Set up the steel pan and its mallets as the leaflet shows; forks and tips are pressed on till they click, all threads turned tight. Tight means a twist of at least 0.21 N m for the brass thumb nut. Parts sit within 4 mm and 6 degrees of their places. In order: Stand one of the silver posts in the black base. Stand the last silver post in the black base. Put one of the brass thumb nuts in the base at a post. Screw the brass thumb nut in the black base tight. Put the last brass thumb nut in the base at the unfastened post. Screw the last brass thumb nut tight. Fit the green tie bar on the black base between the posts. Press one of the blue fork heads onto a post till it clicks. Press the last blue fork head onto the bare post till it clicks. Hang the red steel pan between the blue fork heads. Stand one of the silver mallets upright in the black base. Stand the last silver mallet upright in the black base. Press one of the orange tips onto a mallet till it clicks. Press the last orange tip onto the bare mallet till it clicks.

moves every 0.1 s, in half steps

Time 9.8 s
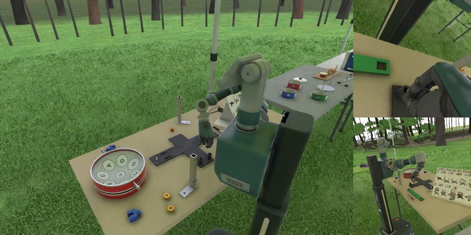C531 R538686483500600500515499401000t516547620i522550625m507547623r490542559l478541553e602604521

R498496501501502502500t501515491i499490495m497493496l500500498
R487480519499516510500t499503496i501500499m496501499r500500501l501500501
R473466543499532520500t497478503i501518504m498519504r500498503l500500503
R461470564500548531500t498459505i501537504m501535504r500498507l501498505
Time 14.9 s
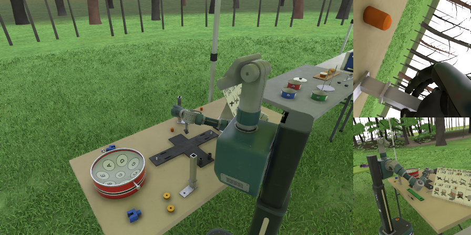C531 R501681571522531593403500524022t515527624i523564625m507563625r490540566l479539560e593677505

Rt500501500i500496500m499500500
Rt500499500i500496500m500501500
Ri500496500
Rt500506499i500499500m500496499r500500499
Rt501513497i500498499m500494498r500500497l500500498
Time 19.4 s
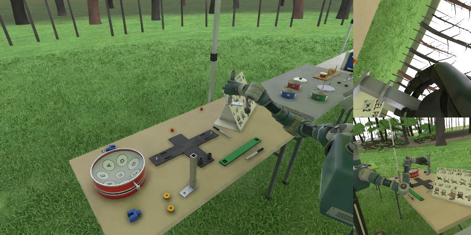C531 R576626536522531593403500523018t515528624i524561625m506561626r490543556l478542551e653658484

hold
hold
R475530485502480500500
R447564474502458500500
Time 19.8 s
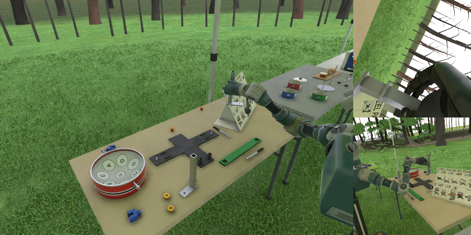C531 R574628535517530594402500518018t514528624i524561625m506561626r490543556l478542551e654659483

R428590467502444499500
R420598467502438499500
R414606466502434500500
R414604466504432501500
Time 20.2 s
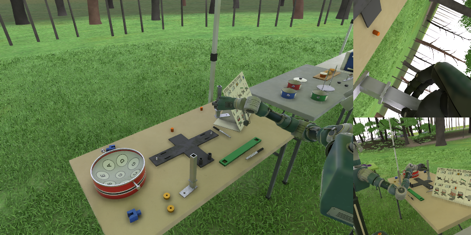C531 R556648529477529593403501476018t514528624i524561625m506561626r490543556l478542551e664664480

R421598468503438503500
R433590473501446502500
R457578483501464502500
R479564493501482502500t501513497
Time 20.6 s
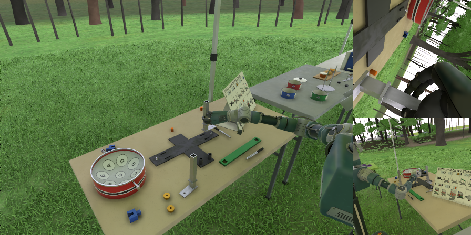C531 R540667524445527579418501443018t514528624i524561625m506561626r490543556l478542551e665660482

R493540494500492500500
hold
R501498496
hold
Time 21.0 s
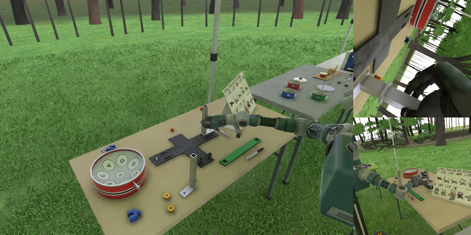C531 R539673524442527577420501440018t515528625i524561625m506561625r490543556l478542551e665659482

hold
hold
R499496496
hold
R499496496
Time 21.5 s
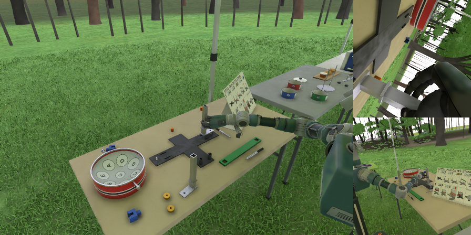C531 R539672523442527577420501440018t515528625i524561625m506561625r490543556l478542551e665660482

hold
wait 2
R511498499
R518500501502502500500
R516500502
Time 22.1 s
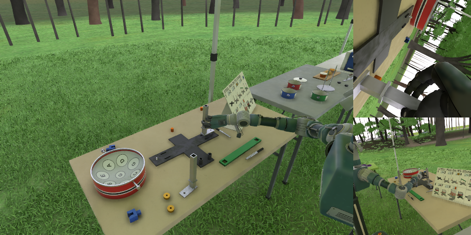C531 R541672524443527578420501440018t515528625i524561625m506561625r490543556l478542551e667659482

hold
hold
hold
R501500496500502500500
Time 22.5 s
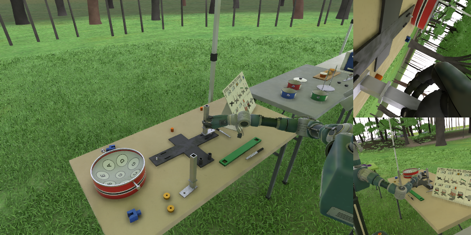C531 R542673524443526578419501441018t515528625i524561625m506561625r490543556l478542551e667659482

R503502497
R503504497
R503504497
R501508496
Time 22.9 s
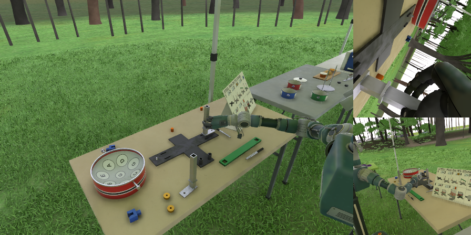C531 R542674524444527578419501441018t515528625i524561625m506561625r490543556l478542551e667660481

R501508496
R501508496
R501510496
R501512496
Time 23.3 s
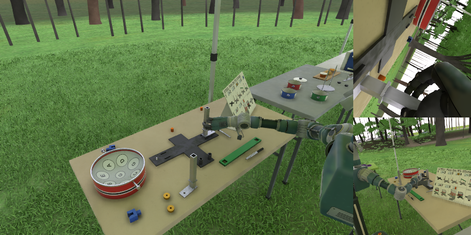C531 R542676524444527578419501441018t515528625i524561625m506561625r490543556l478542551e667661481

R499512496
R499510496
R501508496
hold
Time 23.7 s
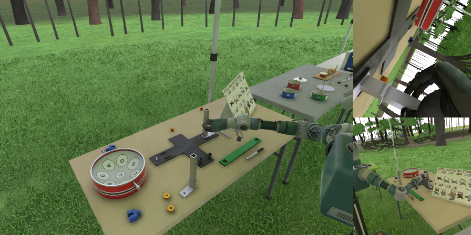C531 R542679524444526578419501441018t515528625i524561625m506561625r490543556l478542551e667662480

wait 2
Rt500510498i499496499m500494498
Rt500503499i500499499m500498499
R501498494t500499500i500501500m500501500
Rt500499500i500501500
R504496493t500498500i500502500m500502500
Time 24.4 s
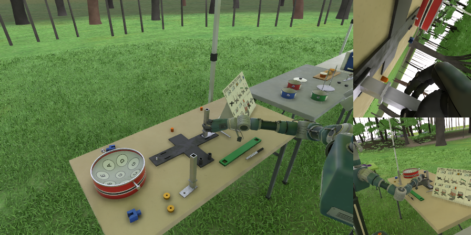C531 R542679524444527578419501441021t514526625i524562625m506562626r490543556l478542551e667662480

R504494491t500498500i500503500m500503500
R507490487t500495500i500506500m500507500r500499501l500499501
R513482483t501491500i500511501m500512500r500499502
R519456474500500500500t501487500i500516501m500516500r500498506l501498505
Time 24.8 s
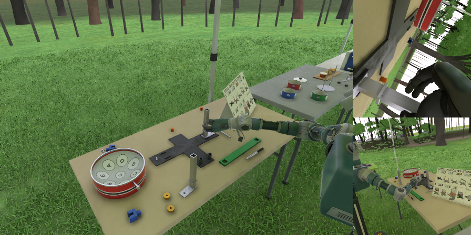C531 R544677522444527578419501441032t515522625i524568625m506569626r490542557l478541552e669663480

R523428465498500500500t500490500i500513500r500499504l501499504
R518398469499498498500r500497504l501498504e517462515
R507380473497498497500t500499500r500498503l500500504e500452523
R495378455497496497500r500499503l500500504
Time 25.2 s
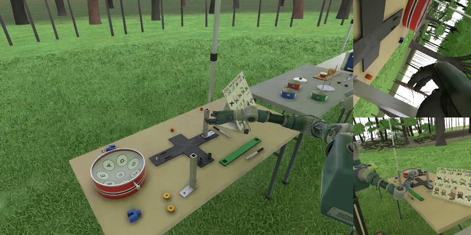C531 R547658516443528577419501441054t515512625i524581625m506581626r490539562l479539557e672656482

R488396427495496497500r500500502
R481428396495496497500r500500502
R477458379493496496500r500501502
R476482368493496494500
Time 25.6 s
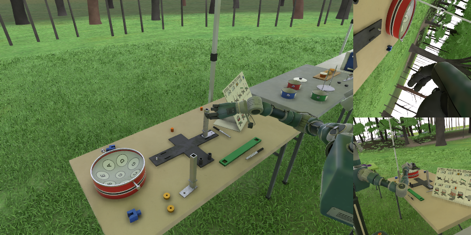C531 R543642497442533574421500438054t515513625i524581625m506581626r490539565l478539559e663656484

R478490367495496495500
R478496367495496497500
R476496366495496497500
R476498366495496497500
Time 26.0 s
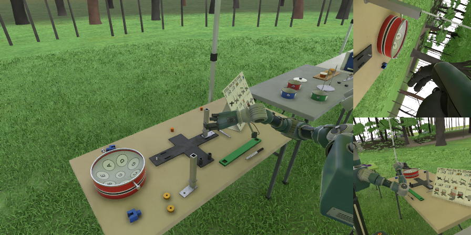C531 R538642469441538571423500436054t515513625i524581625m506581626r490540566l478539560e646662481

R476496366495496497500
R478496367495496497500
R478498367495496495500
R478508368493496494500
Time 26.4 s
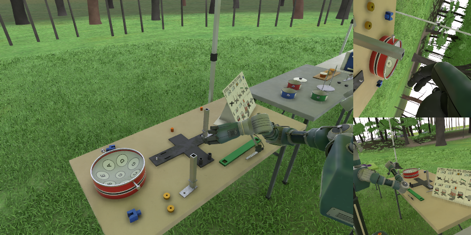C531 R533642442441543568425500434054t515513625i524581625m506581626r490540566l478539560e623666473

R477522372493496494500
R480554390495496495500
R487582414495496497500
R492602451495496497500
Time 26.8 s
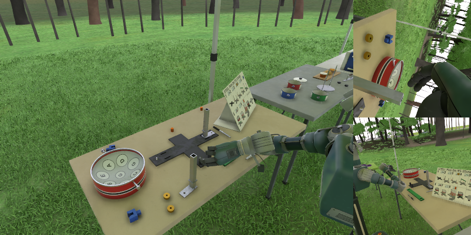C531 R528652419441548565426500432054t515513625i524581625m506581626r490540566l478539560e610673460

R492602483497496497500
R488586507
R483560516
R487530511
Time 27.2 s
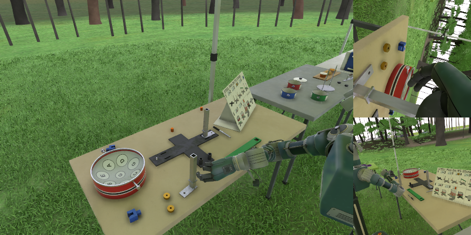C531 R525670419440549563427500431054t515513625i524581625m506581626r490540566l478539560e619680459

hold
hold
hold
R484518506498500500500t500505500i500495500m500494500
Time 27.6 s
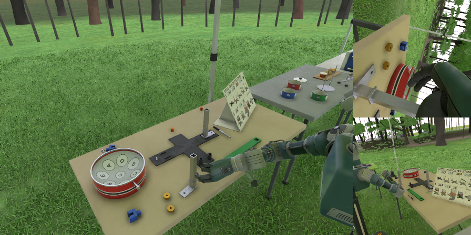C531 R524672419440550563428500431054t515513625i524581625m506581626r490540566l478539560e620681459

R467538516
R463544524i500495500m500494500
R467534525t500505500i500495500m500494500
R476522521i500495500m500494500
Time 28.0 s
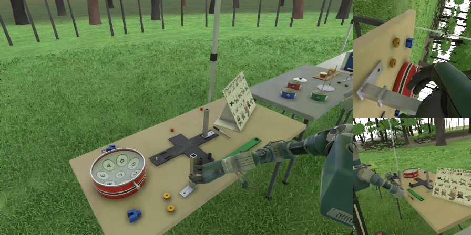C531 R517680425440550563427500431040t515519625i524574625m506573626r490540566l478539560e622681459

R484512513t500505500i500495500m500494500
R495506505t500505500i500495500m500494500
Rt500505500i500495500m500494500
R500500498t500506500i500495500m500494500
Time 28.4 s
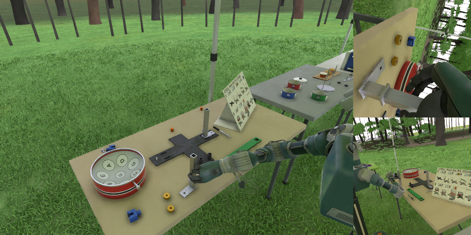C531 R516681426440550562428500431028t515524625i524568625m506565626r490540566l478539560e622681460

Rt500506499i500495500m500494499
Rt500506499i500495500m500494499
Rt500505500i500495500m500497500
Rt499500500i500495500m500499500
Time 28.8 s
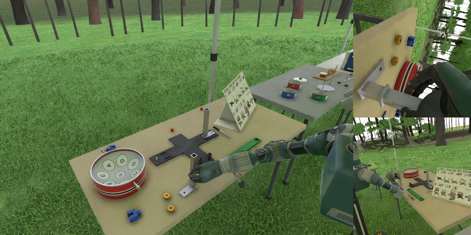C531 R516681426440550562428500431020t515528625i524563626m506562626r490540566l478539560e622681460

Ri500497500
Rt500506498i500498499m500496498
Rt501512497i499497499m500494498r500500497l501500498
Rt502516496i499496498m500493497
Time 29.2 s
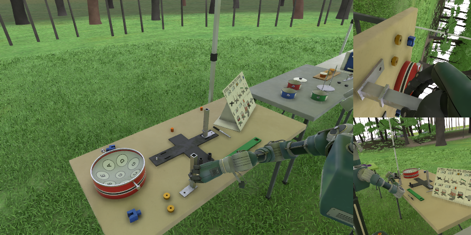C531 R516681426440550562428500431018t515529624i524562625m507561626r490540565l479539559e622681460

Ri499495498r500500497l501500497
Rt501514496i499494498m499492497r500500497l501500497
Rr500500497
Rr500500497l500500498
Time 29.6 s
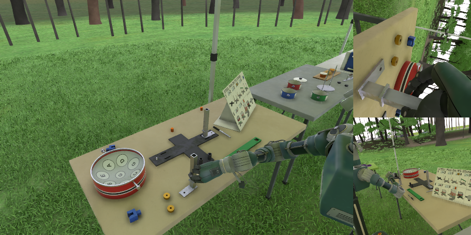C531 R516681426440550562428500431018t515530624i524562625m506562626r490540561l479539555e622681460

Rr500500497l500500498
R500500498
Rr500501497l500501498
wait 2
R490470516500502500500r499501499l500501499
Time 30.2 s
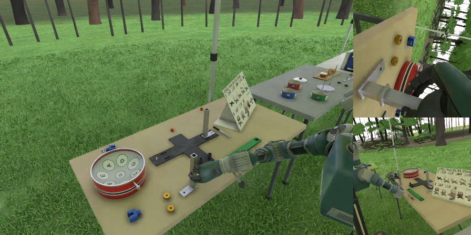C531 R516681426440550562428500431018t516530624i523562625m506562626r491541557l479540552e622681460

R476442539
R451442572500504500500
R434466597500504500500i499493498r500502499l500501499
R424478613500506498500
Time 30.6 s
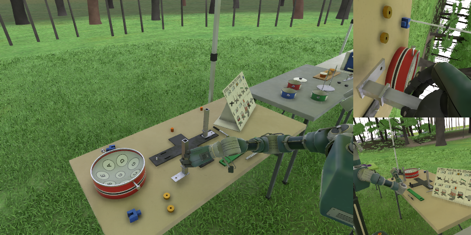C531 R505671444443551564425500433018t516530624i523562625m506561626r490542556l478542551e618673465

R424480615
R424480613500504500500
R424482613500506500500
R428482606
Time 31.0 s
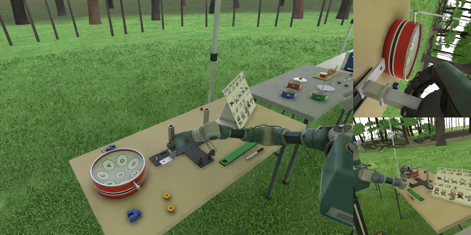C531 R489668468446552566423501437018t516530624i523562625m506561626r490543556l478542551e611663469

R435488595502504500500
R454512567
R475532535
R491530510500500500500
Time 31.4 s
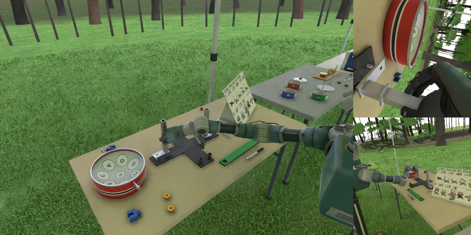C531 R481671482447552567422501438018t516529624i523562625m506561626r490543556l478542551e605657468

hold
hold
R501498496t499513496
R501500496501500502500
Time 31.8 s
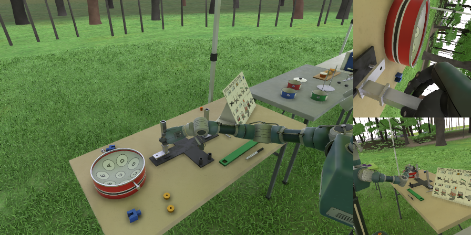C531 R481672482447552567422501438018t515529624i523562625m506561626r490543556l478542551e605657467

R501504496505500503500
R503510495507500506500
R504510493505500503500
R501508494
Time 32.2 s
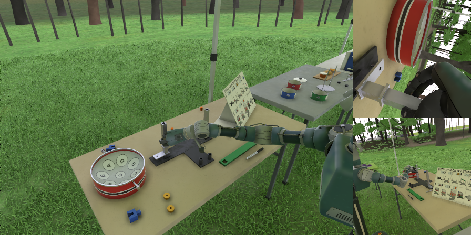C531 R481674481446548569422501438018t515529624i523562625m506561626r490543556l478542551e606660467

R499506496502500500500
R501508496
R503508497
R502508499
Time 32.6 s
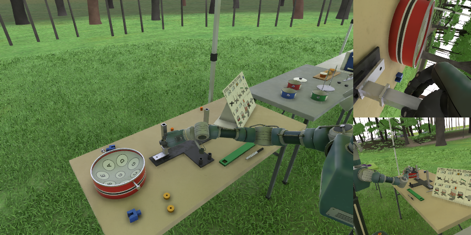C531 R481676481446547569422501438018t515529624i523562625m506561626r490543556l478542551e606661466

R500512498
R501514496
R501512496
R501508496
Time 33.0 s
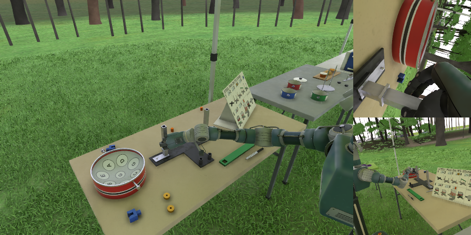C531 R481679481446547569422501438018t515529624i523562625m506561626r490543556l478542551e606662466

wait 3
Rt500507498i500497499m500496498
Rt501500500i501500500m500499500
R503498497t500499500i500501500m500501500
Rt500499500i500502500m500502500
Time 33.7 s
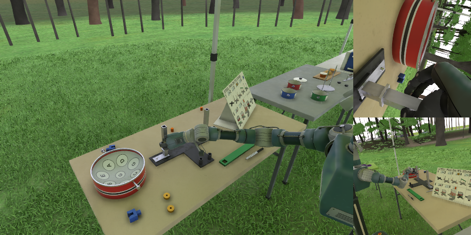C531 R481679481446547569422501438021t515527624i524563625m506562626r490543556l478542551e606662466

R503496495t500499500i499503500m500503500
R504492493t500498500i500503500m500503500
R507488489t500492500i500508500m500510500r500499504l501498502
R513482483498502500500t500487500i500513500m500515499l500499503
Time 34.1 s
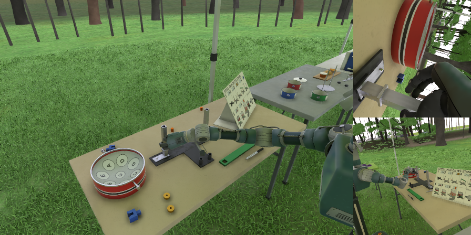C531 R482677480446548569422501438032t515523624i524569625m506569626r490542558l478541552e607662466

R519472457493506496500t500483500i500517500m500518499r500498507l501498506
R523464432486514490500t500489500i500513500l500499504
R519478408475528483500r500500503
R510498393465540477500r500500502l500500502
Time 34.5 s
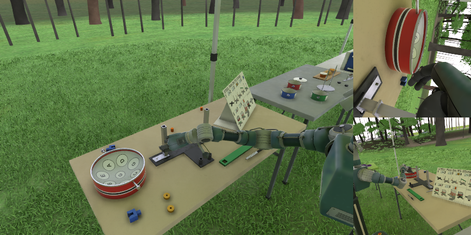C531 R486673465460561568414500449060t515509624i524584625m506584625r490541563l478540557e604664463

R504510387456546477500r500500502
R504512387452548480500
R507514390451548483500r500500502l500500501
R508514393450548487500r500499501e455492435
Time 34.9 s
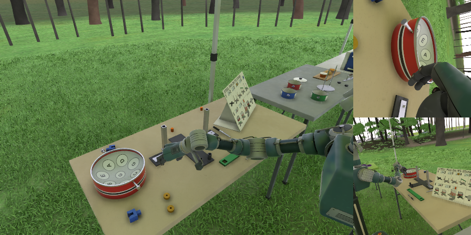C531 R488677441491586550402500481060t515509624i524584625m506584625r490541566l478540558e590664446

R508514393448546493500e465482458
R508514393449546497500l501499501e476480473
R510518395448546501500e484486482
R512520396449548506500e491494487
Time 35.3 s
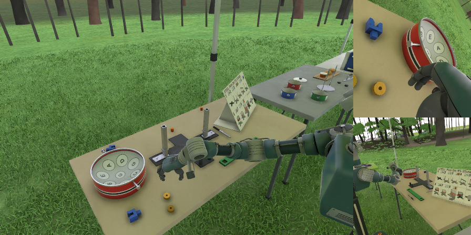C531 R490682418502599516401500515060t515509624i524584625m506584625r490540566l479539560e585661439

R514518396450546510500e498502493
R514522403453542513500e503508497
R512534427464532512500e507508504
R507542454477520509500e508504510
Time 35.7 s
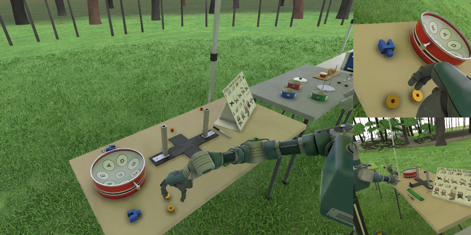C531 R492688399494599488408500540060t515509624i524584625m506584625r490540566l479539560e585662439

R503530480489510503500e504500509
hold
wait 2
R502498499
R500502498t500503500i500497500m500497500
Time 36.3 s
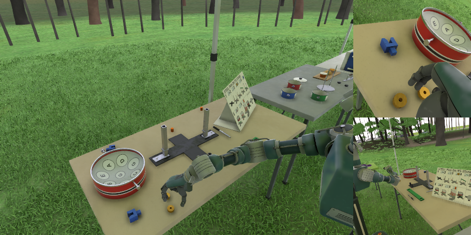C531 R492690398493599484410500543060t515509624i524584625m506584625r490540566l479539560e586662440

R490518498t500505500i500495500m500495500e496492499
R481536495t500505500i500495500e492486498
R483542496500500502500t500504500i500495500m500495500e493484502
R491540496t500504500i500495500m500495500e497488505
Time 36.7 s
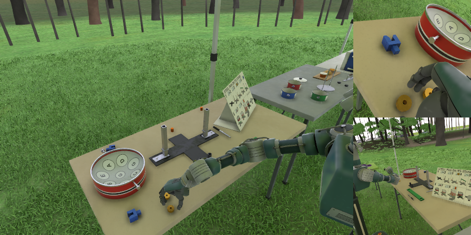C531 R489696397493599484410500543050t515514624i524579625m506579625r490540566l479539560e584660440

R498528500t500504500i500495500m500495500e498490508
R502518500t500504500i500495500m500495500e499492506
R502508500t500504500i500495500m500495500
Rt500504500i500495500m500495500
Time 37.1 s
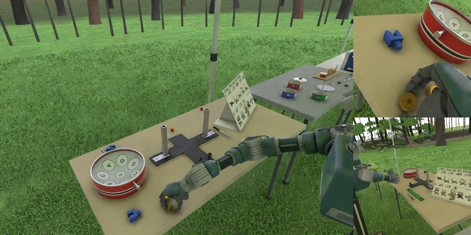C531 R488701397492598484410500543039t515518624i524572625m506573625r490540566l479539560e584659441

Rt500504500i500495500m500495500
Rt500504500i500495500m500495500
Rt500505500i500495500m500495500
Rt500505500i500495500m500495500
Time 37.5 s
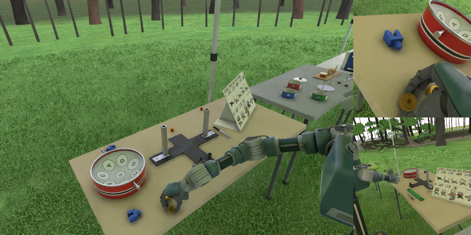C531 R488701397492598484410500543029t515523625i524566625m506567625r490540566l479539560e584659441

Rt500505500i500495500m500495500
Rt500501500i500499500m500499500
Rt500507498i500498499m500498499l500500499
Rt501513497i499495498m500496498r500500497l500500498
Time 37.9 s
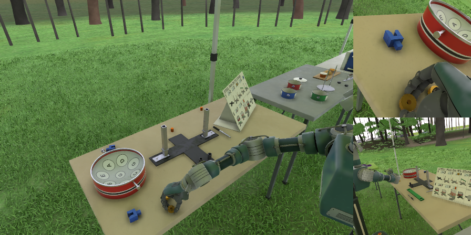C531 R488701397492598484410500543025t515525624i524565626m506565625r490540566l479539559e584659441

R500500498t501516496i499493498m500494497l501500497
Rt501514496r500500497
Rt501514496i499492498m500492497r500500497l501501497
Rt501512497i499493498m500493498r500500497
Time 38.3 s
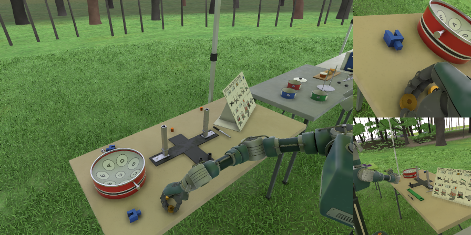C531 R488701397492598484410500543023t515526624i524564625m507565625r490540562l479539556e584659441

Rt501510498i499494498m500494498r500500497l500500498
Rr500500497l500500498
Ri499495499l500500498
R502498500m499495498r500501498l500501498
